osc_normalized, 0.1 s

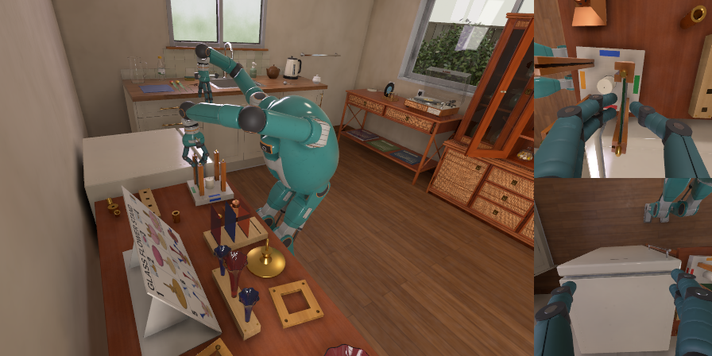R 324 -414 330, 0 0 -100, 0 100 0, 126, tips 0 -75 146, 12 74 147, -12 74 147. L 505 -13 166, -9 1 -100, 99 -7 -9, 17, tips 0 18 145, 12 -16 146, -12 -16 147. Base. Camera 818 1030 737, -47 -72 -51, -86 51 8

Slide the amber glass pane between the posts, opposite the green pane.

[0.000, 0.000, 0.000, 0.000, 0.000, 0.000, -1.00, 0.000, 0.000, 0.000, 0.000, 0.000, 0.000, 0.000, 0.000, 0.000, -0.001, 0.010, 0.090, 0.000, 0.000, 0.000, 0.73, 0.000, 0.000, 0.000, 0.000, 0.000, 0.000, 0.000, 0.000, 0.000, 0.000, 0.000, 0.000]
